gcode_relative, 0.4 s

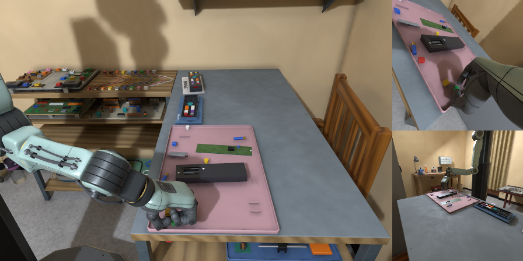R 465 -199 813, 2 1 -100, 97 24 2, 5, tips 22 39 129, 24 74 131, 8 52 89, -13 48 80. Camera 433 -659 1359, 17 84 -52, 98 -22 -3

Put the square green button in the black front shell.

G91 G1 X-0.3 Y-0.6 Z-1.1 A0.0 B0.0 C0.0 S0.0
M100 (thumb) 0.1 5.0 0.0
M100 (index) 1.1 -6.9 0.1
